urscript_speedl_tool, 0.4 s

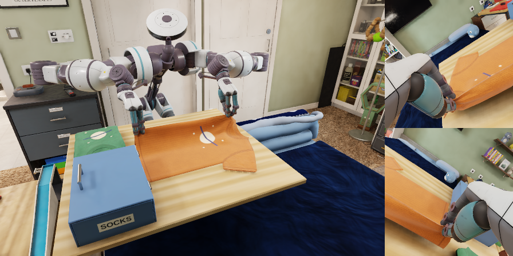R -231 452 860, 10 96 -24, 35 -26 -90, 0, tips 22 48 154, 33 63 155, 6 62 154. L 159 454 1016, 8 97 -24, -36 25 90, 0, tips 21 -43 154, 29 -63 155, 6 -61 153. Base. Camera 1407, -1 46 89, 100 2 0

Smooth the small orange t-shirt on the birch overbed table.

speedl(in_tool([0.001, -0.034, 0.025, -0.02, -0.01, 0.00]), a=5) # right
rq_move(255) # right
set_thumb([0.000, 0.000, 0.000]) # right
set_index([0.000, 0.000, 0.000]) # right
set_middle([0.000, 0.000, 0.000]) # right
speedl(in_tool([-0.004, 0.029, 0.022, 0.00, 0.00, 0.00]), a=5) # left
rq_move(255) # left
set_thumb([0.000, 0.000, 0.000]) # left
set_index([0.000, 0.000, 0.000]) # left
set_middle([0.000, 0.000, 0.000]) # left
set_base([0.000, 0.000, 0.000])
